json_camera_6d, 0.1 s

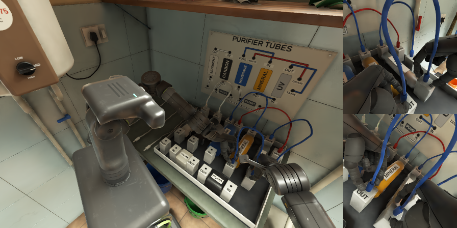R 322 228 597, -5 69 73, 50 -61 61, 31, tips 15 24 124, 24 70 125, 6 70 125, -10 40 64, -22 40 57. L 259 190 647, 27 96 9, -90 28 -34, 11, tips 16 -29 124, 15 -65 125, 7 -44 69, -10 -41 61, -22 -40 56. Base. Camera 1569, 0 -76 -65
{"right": {"position": [0.322, 0.228, 0.597], "rotation": [-0.864, -0.392, 0.315, 0.501, -0.613, 0.611], "gripper": 0.031, "thumb": [0.015, 0.024, 0.124], "index": [0.024, 0.070, 0.125], "middle": [0.006, 0.070, 0.125], "ring": [-0.010, 0.040, 0.064], "little": [-0.022, 0.040, 0.057]}, "left": {"position": [0.259, 0.190, 0.647], "rotation": [0.354, -0.007, -0.935, -0.897, 0.281, -0.341], "gripper": 0.011, "thumb": [0.016, -0.029, 0.124], "index": [0.015, -0.065, 0.125], "middle": [0.007, -0.044, 0.069], "ring": [-0.010, -0.041, 0.061], "little": [-0.022, -0.040, 0.056]}, "base": [0.000, 0.000, 0.000]}

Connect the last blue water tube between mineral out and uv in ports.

{"right": {"position": [0.329, 0.225, 0.589], "rotation": [-0.864, -0.391, 0.317, 0.501, -0.614, 0.610], "gripper": 0.030, "thumb": [0.015, 0.024, 0.125], "index": [0.023, 0.069, 0.125], "middle": [0.006, 0.070, 0.125], "ring": [-0.010, 0.040, 0.065], "little": [-0.022, 0.040, 0.059]}, "left": {"position": [0.256, 0.177, 0.646], "rotation": [0.354, -0.007, -0.935, -0.897, 0.282, -0.341], "gripper": 0.010, "thumb": [0.016, -0.029, 0.124], "index": [0.015, -0.065, 0.125], "middle": [0.006, -0.043, 0.071], "ring": [-0.010, -0.041, 0.063], "little": [-0.021, -0.038, 0.058]}, "base": [0.000, 0.000, 0.000]}
